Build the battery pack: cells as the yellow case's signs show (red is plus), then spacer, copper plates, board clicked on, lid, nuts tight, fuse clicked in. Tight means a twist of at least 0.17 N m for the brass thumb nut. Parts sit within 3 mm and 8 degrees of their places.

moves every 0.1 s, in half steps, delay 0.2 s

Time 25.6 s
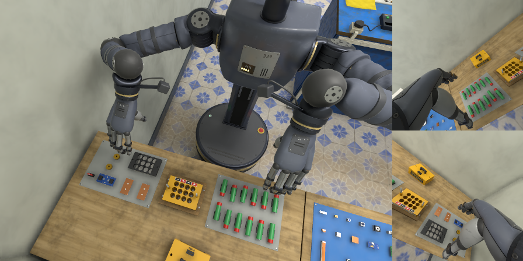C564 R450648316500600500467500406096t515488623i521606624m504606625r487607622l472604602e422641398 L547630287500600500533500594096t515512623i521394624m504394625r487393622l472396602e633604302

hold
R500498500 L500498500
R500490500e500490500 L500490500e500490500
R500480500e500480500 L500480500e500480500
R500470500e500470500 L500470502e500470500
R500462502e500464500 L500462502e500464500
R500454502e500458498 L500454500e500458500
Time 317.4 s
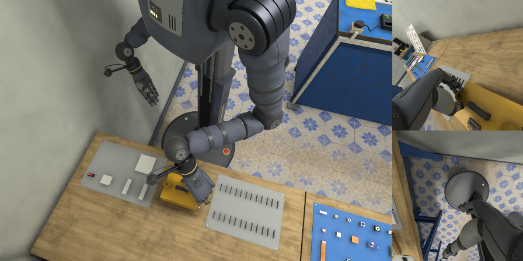C564 R449694380561537430479593531096t515488623i521606624m504606625r487607622l472604602e473629467 L497685277500600500439500580017t515471624i524440626m507439626r490460564l479461558e556645332

L502500498500612500500r500500497l500500498e630412432
L500500500500616502500t500488497r500500497l500500498
L500500500500616502500t499486496i498506498m500505498r500500497l500500498e601372401
L500498500500616502500t498485496i498507498r500499497l500499498
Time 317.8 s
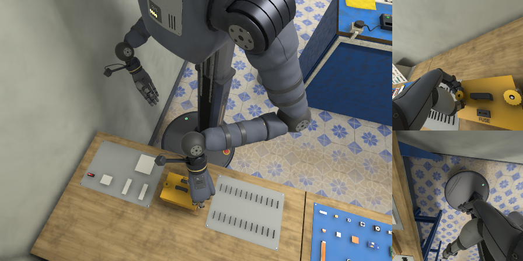C564 R449694380561537430479593531096t515488623i521606624m504606625r487607622l472604602e473629467 L497686277501600500512500599016t517471624i524440625m506440625r490460560l479460555e579629319

L500500500500616500500t498486496l500499498
L500500500500610500500l500499498
L504498497500570502500m500507497r499499499
hold
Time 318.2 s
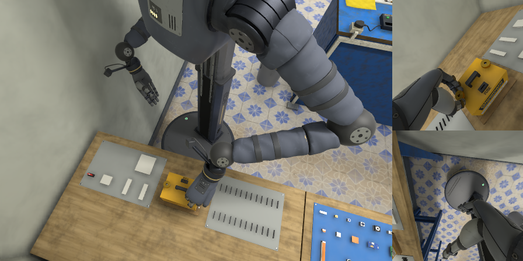C564 R449694380561537430479593531096t515488623i521606624m504606625r487607622l472604602e473629467 L497686278501600500581500558016t516470624i524440626m506439625r491459557l479459552e589601296

hold
L502500498500500500500i499508497r500498499l500499499
L502500498
hold
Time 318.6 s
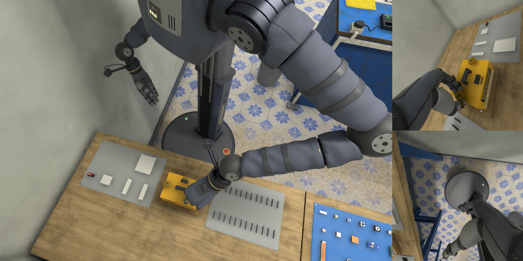C564 R448694380561537430479593531096t515488623i521606624m504606625r487607622l472604602e473629467 L497685278500600500587500549016t516470624i524440626m506439625r490458557l478459551e588597293

L502500498500498500500t499490497i499506498m500505498
L502500498500492500500t499497499i499502499m500502499
L500500500500480500500t500501500i500499500m500499500r500501500
L500500500500442500500t500502500i500498500m500498500e504562552
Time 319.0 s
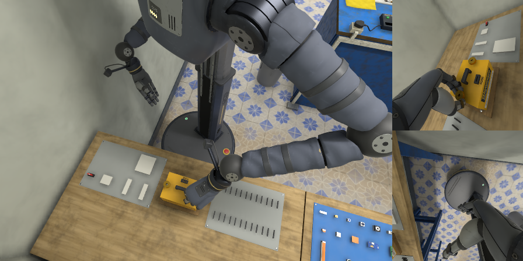C564 R448694380561537430479593531096t515488623i521606624m504606625r487607622l472604602e473629467 L497686278500600500587500549016t516471624i524440625m506439625r490457556l478458551e589597294

L500500498500404500500t500503500i500497500m500497500
L500498498500386500500t500504500i500496500m500496500
L500498500500382498500t500504500i500494500m500495500r500502503l500501501e434642614
L498498500500382498500t500501500r500502506l501502505
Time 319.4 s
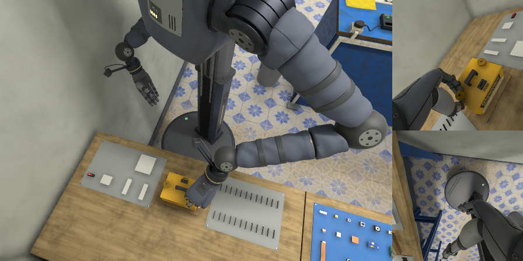C564 R449694380561537430479593531096t515488623i521606624m504606625r487607622l472604602e473629467 L498686277499600501553500585023t516474624i524437625m506436626r490458556l478458550e587617310

L498500500500382498500t500499500r500501505l500502504e380616588
L498500500500382498500i499499500l501501506
L496500501500390498500r500500502e365572550
L496500503500430498500r500500502l501501504
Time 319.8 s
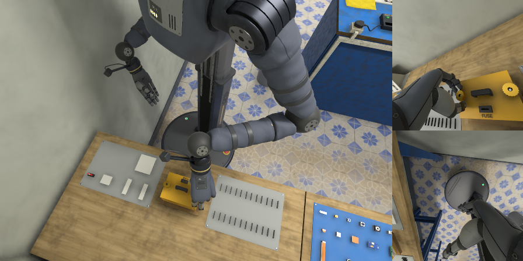C564 R449694380561537430479593531096t515488623i521606624m504606625r487607622l472604602e473629467 L498685277499600500471499596029t515476624i524431626m506432626r490460561l478460555e564641329

L496500501500472498500r500500502l500500502
Lr500500502l500500501
Lr500500502
L500500500r500500502
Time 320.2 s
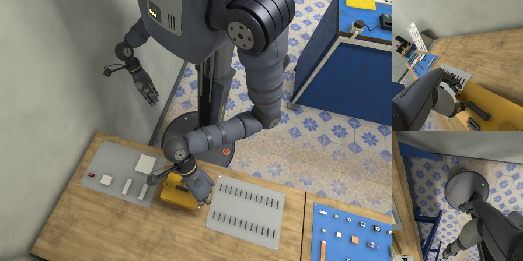C564 R448694380561537430479593531096t515488623i521606624m504606625r487607622l472604602e473629467 L497685278500600500434500575029t516475624i523431626m506432626r490460564l479461559e553646333

hold
L500500500500502500500t499496500i500505500m500506500
hold
L500500500500502500500t500496500i500506500m500506500
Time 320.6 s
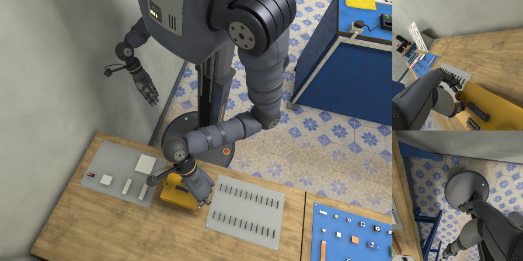C564 R449694380561537430479593531096t515488623i521606624m504606625r487607622l472604602e473629467 L497685277500600500434500575028t516475624i523431626m506432626r490460566l479461559e553646333

L500500498500504500500t500501500i500506500m500506500
Li500506500m500501500
L500500500500504500500i500506500m500500499
L498500502500506500500t500496499i500502499m500503498
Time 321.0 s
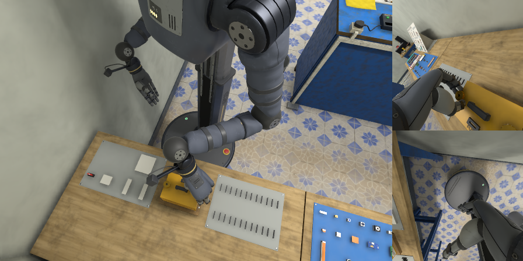C564 R449694380561537430479593531096t515488623i521606624m504606625r487607622l472604602e473629467 L498685277500600500436500577020t515474624i524439626m506439626r490460566l479461559e553646332

L498500502500508500500t501490498i499503498m500507498r500500498l500500499
L500500500500534500500t501488498i499504498m500507498r500500497l501500497
L500500500500576500500t501490498i499505498r500500497e593456466
L502500500500604502500r500500497l501500497
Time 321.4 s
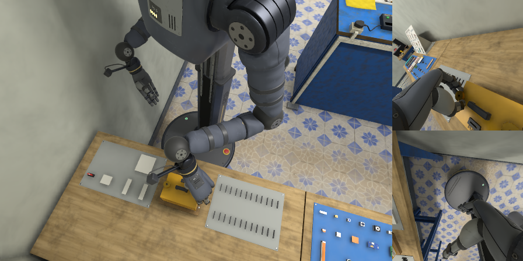C564 R449694380561537430479593531096t515488623i521606624m504606625r487607622l472604602e473629467 L497686277500600500441500580017t515472624i524440625m506439626r490460565l479461559e557644332

L502500500500614502500t500490497i499506498r500500497e626400425
L500500500500616500500t499488497m500506497r500500497l500500498
L500500500500616500500t498487496i499507498m500507497r500500497l500500498
L500500500500616502500t498487496l500500498e559356385
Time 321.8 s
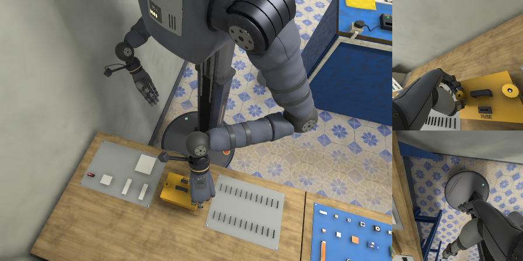C564 R449694380561537430479593531096t515488623i521606624m504606625r487607622l472604602e473629467 L497686277500600500512500599016t517471624i524440625m506440625r490460561l479461555e582625317

L500500502502618502500r500499497l500499498
L502498500502592502500l500499498
L502498498500544502500
Lr499499499l500499499
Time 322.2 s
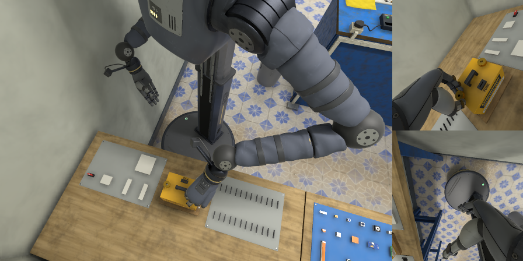C564 R449694380561537430479593531096t515488623i521606624m504606625r487607622l472604602e473629467 L497686278501600500582500557016t516471624i524440625m507440626r490459558l479460553e589598294

hold
L502500498500500500500
Lr500498499
hold
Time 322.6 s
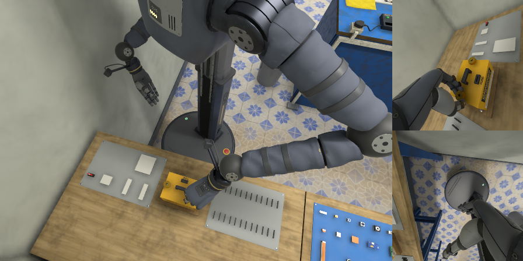C564 R449694380561537430479593531096t515488623i521606624m504606625r487607622l472604602e473629467 L497686278500600500587500548016t516471624i524440625m507440626r490458556l478459551e588597293

L502500500500496500500t499493499i499504499m500504499r500499500
L502500500500488500500t500499500i500500501m500500501r500501500
L500500500500462500500t500501500i500499500m500499500
L500500500500422500500t500503499i500498499m500498499r500501500
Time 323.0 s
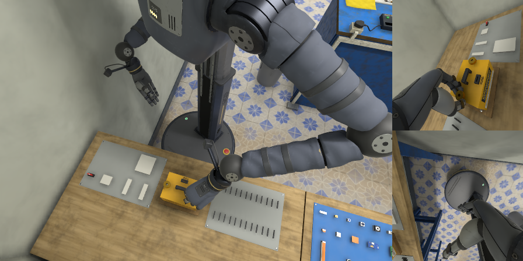C564 R449694380561537430479593531096t515488623i521606624m504606625r487607622l472604602e473629467 L497686278500600500587500550017t516472624i524440626m507439626r490457556l478459551e589598294

L500500500500394500500t500503499i500496499m500496499e480628608
L500498500500384500500t500504500i500492500m500492500r500501502l500501501
L498498500500382498500t499501501i500494500m500494500r500503503l501503503e417638610
L498500498500382498500t499499501r500501506l500501505
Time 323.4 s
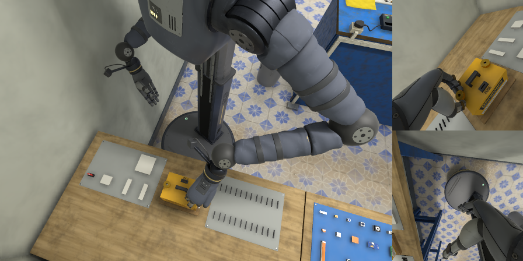C564 R449694380561537430479593531096t515488623i521606624m504606625r487607622l472604602e473629467 L498686277499600501544500590024t516475623i524436625m507436625r490458556l478459551e585621314

L496500499500382498500l500501504e370606578
L496500501500382498500i499500500r500500503
L496500503500408498500m499500500r500500502l501500502
L496500503500454498500r500500502
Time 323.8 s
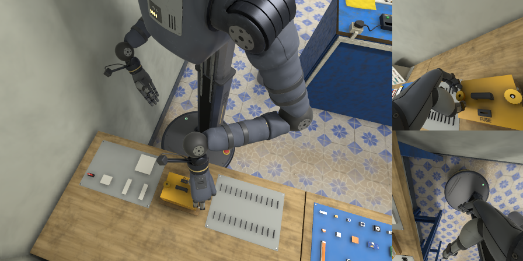C564 R449694380561537430479593531096t515488623i521606624m504606625r487607622l472604602e473629467 L498685277499600500461499592029t515475625i524431625m507431626r490460562l478461556e560643331

Lr500500502l501500502
Lr500500502l500500502
hold
L498500498500500500500
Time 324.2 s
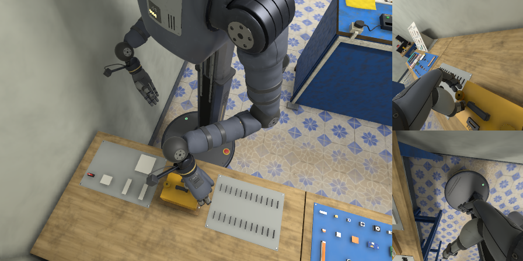C564 R448694380561537430479593531096t515488623i521606624m504606625r487607622l472604602e473629467 L498686278500600500434500575029t515475625i523431625m506431626r490460565l479461558e552646334

Lt500495500i500504500m500505500
Lt500494500i500505500
L502500500500502500500t500495500i500505500m500506500
L502500500500504500500t500500499i500505500m500506500
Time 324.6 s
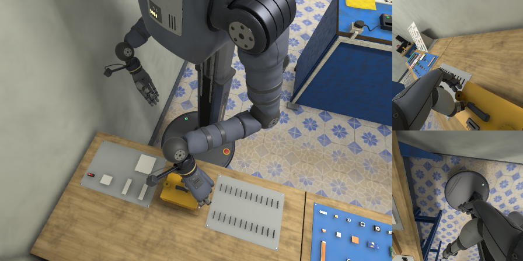C564 R448694380561537430479593531096t515488623i521606624m504606625r487607622l472604602e473629467 L497686277500600500434500575024t515472625i523433625m506434626r490460566l479461559e552646334

L502500500500504500500i500505500m500506500
L500500500500504500500i500505500m500501499
L500500500500504500500i500501500m500502499
L500500500500506500500t500493499i500502499m500504498
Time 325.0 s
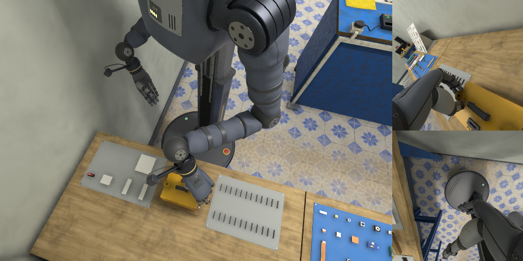C564 R449694380561537430479593531096t515488623i521606624m504606625r487607622l472604602e473629467 L498686277500600500436500577019t515473624i524439626m506439626r490460566l479461559e553646333

L500500502500516500500t500488498i499504498m500507498r500500497l501500497e524492489
L500500500500554500500m500506498
L502500500500594500500r500500497
L502498500500612502500t500489497i499504499m500507498r500500497l501500497e630412436
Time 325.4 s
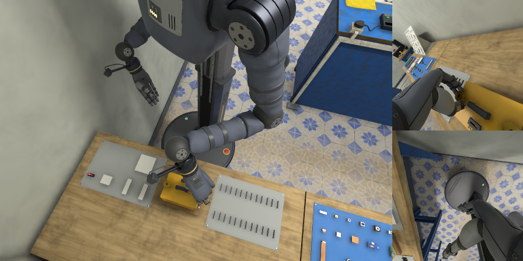C564 R448694380562537430479593531096t515488623i521606624m504606625r487607622l472604602e473629467 L497686277501600500452500587017t516472624i523440625m506439626r490460563l479461557e560643331

L502498500500616502500t500487496i499505498m500507497
L500500500500618500500t499486496i499506498r500500497l500500498e603372399
L500500500500618500500t498485496i499507498r500500497l500500498
L500500500502618502500t497486496l500499498
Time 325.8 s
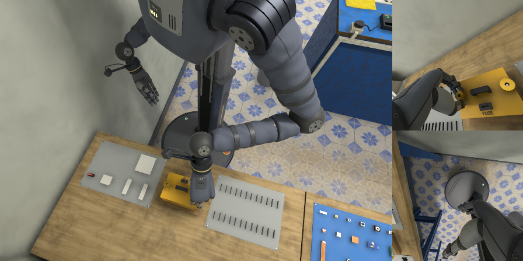C564 R449694380561537430479593531096t515488623i521606624m504606625r487607622l472604602e473629467 L498686277500600500522500598016t518471624i523440625m506441626r490460561l479461555e584622315

L500500500502608502500r500499498l500499498
L502498498500568502500
L502498498500526502500
Lr499499499l500499499
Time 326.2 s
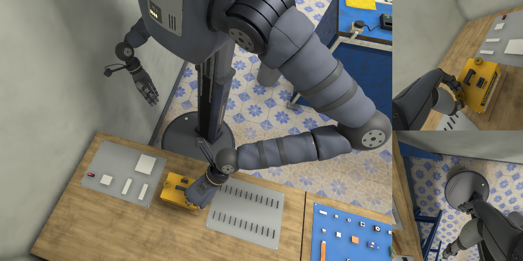C564 R449694380561537430479593531096t515488623i521606624m504606625r487607622l472604602e473629467 L497686278500600500585500553016t517471624i524440625m506440625r491460558l479460552e589598294

hold
hold
Lr500498499l500499500
L502500498500496500500t499493498i500504499m500504499r500499500
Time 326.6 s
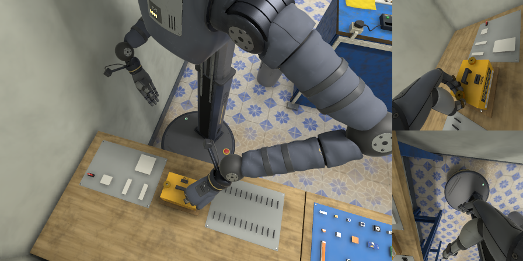C564 R449694380561537430479593531096t515488623i521606624m504606625r487607622l472604602e473629467 L497686278500600500587500548016t516471624i524440625m506440626r490459556l478459551e589597294

L502500498500490500500t500499500i500500501m500500501r500501500l500501500
L500500500500462500500t500501500i500498500m500498500l500501500
L500500500500422500500t500503500i499497499m500497499e500588575
L500500500500394500500t500503499i499496499m500496499
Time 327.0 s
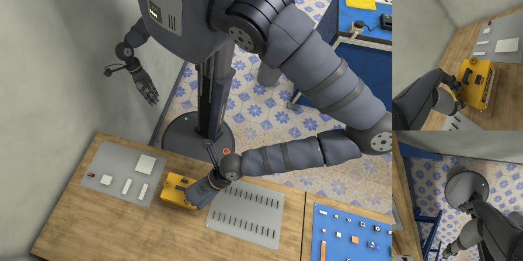C564 R449694380561537430479593531096t515488623i521606624m504606625r487607622l472604602e473629467 L497686277500600500581500559019t517473625i524438626m506439626r490459556l478459551e589601297

L500498500500384498500t500504500i500494500m500494500r500501502l501500501
L498498502500382498500t499502500m500495500r500501503l501502503e416638612
L496500501500382498500t499500500r500500507l501501505
L496500499500382498500e370604578
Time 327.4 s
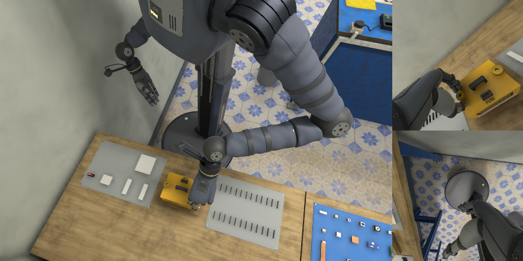C564 R449694380561537430479593531096t515488623i521606624m504606625r487607622l472604602e473629467 L498685277499600501513500599029t516476624i524432626m507432626r490460558l478460553e580628320

L498500500500382498500t499499500r500500503l500500502
L496500503500408498500r500500502l500500502
L496500503500454498500r500500502
Lr500500502l500500502
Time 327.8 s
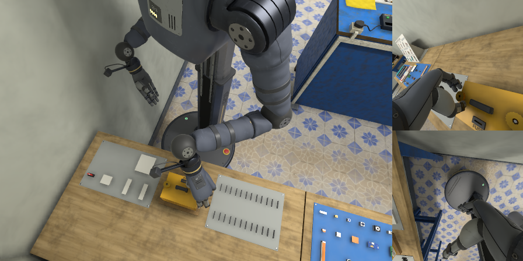C564 R448694380561537430479593531096t515488623i521606624m504606625r487607622l472604602e473629467 L498686278499600500438499579029t515475624i524431626m507431625r490460564l478461557e554646334

hold
Lr500500501
Ll501500501
Lt500496500i500505500m500504500
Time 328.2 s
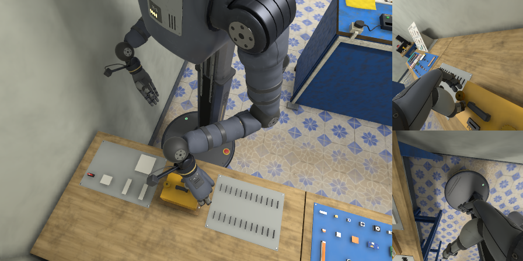C564 R449694380561537430479593531096t515488623i521606624m504606625r487607622l472604602e473629467 L498686278500600500434500575029t515475624i524431626m507431625r490460566l478461559e552646334

Li500506500m500505500
L500500500500502500500t500496500i500506500m500505500
Lt500499500i500506500m500505500
L500500498500504500500t500501500i500506500m500505500
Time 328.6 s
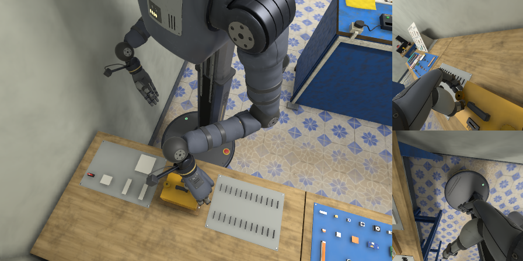C564 R449694380561537430479593531096t515488623i521606624m504606625r487607622l472604602e473629467 L497686278500600500435500576021t515472624i524437626m507436625r490460566l479461559e552646334

Lt500499500i500502500m500501500
L500500500500504500500t501493499i499502499m500502499r500500499
L500500502500508502500t501487497i499504498m499504498r500500497l500500497
L500500500500518500500t501484495i499506497m499506497e526492489
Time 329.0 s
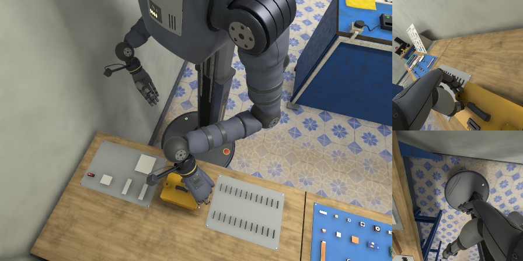C564 R449694380561537430479593531096t515488623i521606624m504606625r487607622l472604602e473629467 L497685277500600500437500577019t515473625i524440626m507438626r490460566l479461559e553646334

L500500500500554500500r500500497
L502500498500592500500t501485496i499508498m500507497r500500497l501499498e611442454
L504500497500612502500t500486496i499507498r500500497l501499498
L502500500500616502500r500500497l500499498e625390417
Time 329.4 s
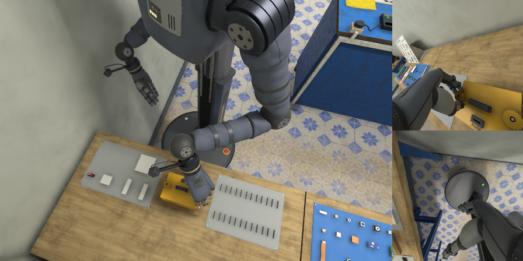C564 R448694380562537430479593531096t515488623i521606624m504606625r487607622l472604602e473629467 L497686277500600500470500595016t516471624i524441625m506439625r490460562l479460556e566640329

L502500500500618500500
L500500500500618500500r500499497l500500498
L500500500500618502500e542354378
L500500500500610502500t498485496l500499498
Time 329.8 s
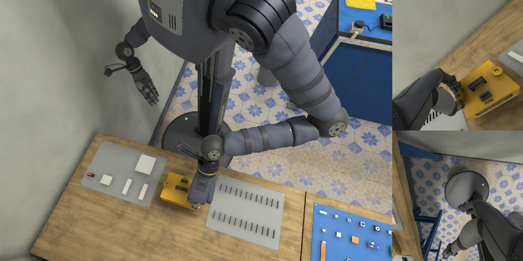C564 R449694380561537430479593531096t515488623i521606624m504606625r487607622l472604602e473629467 L497686278501600500552500586016t517471624i524441625m506440625r490460559l479459554e587616309

L504498497500568502500
L503498495500526502500m500506498r499499499l500499499
hold
L502500498500500500500
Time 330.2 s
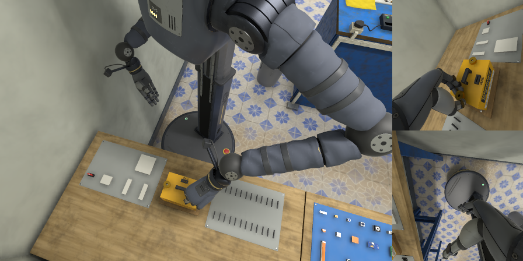C564 R448694380561537430479593531096t515488623i521606624m504606625r487607622l472604602e473629467 L497686278500600500587500549016t516471624i524440625m506439625r490459557l478458552e589597294

Li498508498r500498499l500500499
Lt499489497i498506498m500505498r500499499
L500500498500492500500t500496499i499502499m500502499r500501500l501500500
L500500498500478500500t500501500i500499500m500499500l500500501
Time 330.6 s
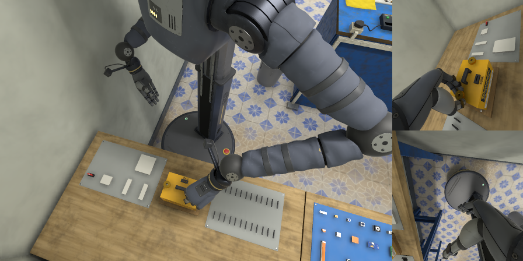C564 R449694380561537430479593531096t515488623i521606624m504606625r487607622l472604602e473629467 L497686278500600500587500548016t516470624i524440626m506439625r490457556l478458551e589597293

L500500498500442500500t500502500i501498500m500498500
L500500498500406500500t500503500i500497500m500497500
L502500500500386500500t500503500i500496500m500496500e466638619
L500498500500382498500t500503500i500494500m500495500r500501502l501502502
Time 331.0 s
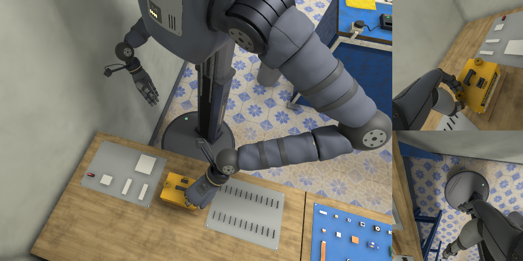C564 R449694380561537430479593531096t515488623i521606624m504606625r487607622l472604602e473629467 L497686277499600501562500578022t516474624i525438626m506437625r490459556l478458552e589610305

L498498500500382498500t499501500i500495500m500496500r500501506l501501502
L496500501500382498500t499499500i499497500l501502505e376614589
L496500501500382498500
L496500501500390498500r500500502l500500503e365570548
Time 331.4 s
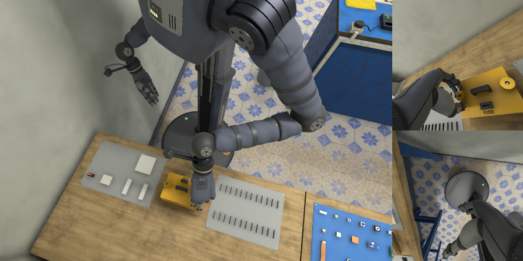C564 R449694380561537430479593531096t515488623i521606624m504606625r487607622l472604602e473629467 L498686277499600500471499596029t515475624i524432626m506432625r490460562l479460556e571637327

L496500503500430498500r500500502l500500502
L498500500500472498500r500500502
L500500500r500500502l500500501
Lr500500502l501500501
